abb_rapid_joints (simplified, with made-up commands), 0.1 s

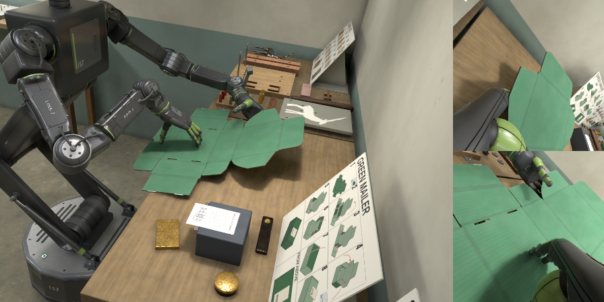R joints 44 28 -59 119 29 -85 44, 435 -33 842, 0 1 -100, 91 42 1, 96, tips 16 -12 123, 21 106 124, 5 114 123, -13 107 122, -28 104 102. L joints 47 29 -42 58 119 -43 28, 648 113 903, -2 -100 -4, -94 1 35, 96, tips 15 12 123, 21 -106 124, 4 -106 126, -13 -107 122, -28 -104 102. Torso joints 380. Base. Camera 776 -1059 1507, -14 83 -54, 97 23 10
T_ROB_R: MoveAbsJ [44.0,27.9,-58.6,119.1,29.3,-85.1,44.0], v10, fine, tool0;
T_ROB_R: g_MoveTo 96.0;
T_ROB_R: Set_thumb [15.5,-11.9,122.8];
T_ROB_R: Set_index [21.1,105.8,124.2];
T_ROB_R: Set_middle [4.7,113.7,123.1];
T_ROB_R: Set_ring [-12.5,106.8,121.6];
T_ROB_R: Set_little [-28.1,104.4,102.2];
T_ROB_L: MoveAbsJ [47.5,29.0,-41.7,57.8,119.0,-43.3,27.5], v10, fine, tool0;
T_ROB_L: g_MoveTo 96.0;
T_ROB_L: Set_thumb [15.0,12.3,123.0];
T_ROB_L: Set_index [20.9,-106.0,124.1];
T_ROB_L: Set_middle [3.9,-106.4,125.6];
T_ROB_L: Set_ring [-12.5,-106.9,121.5];
T_ROB_L: Set_little [-28.1,-104.4,102.2];
Set_torso [380.5];
Set_base [0.0,0.0,0.0];

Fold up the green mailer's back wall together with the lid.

T_ROB_R: MoveAbsJ [45.8,26.3,-58.3,116.1,34.5,-89.3,42.8], v150, fine, tool0;
T_ROB_R: g_MoveTo 92.0;
T_ROB_R: Set_thumb [15.4,-11.9,122.7];
T_ROB_R: Set_index [21.1,105.6,124.3];
T_ROB_R: Set_middle [3.7,102.7,126.1];
T_ROB_R: Set_ring [-12.6,106.7,121.6];
T_ROB_R: Set_little [-28.2,104.3,102.2];
T_ROB_L: MoveAbsJ [47.3,29.7,-42.0,59.3,118.7,-42.8,28.4], v60, fine, tool0;
T_ROB_L: Set_thumb [15.0,12.0,123.1];
T_ROB_L: Set_index [21.1,-105.7,124.2];
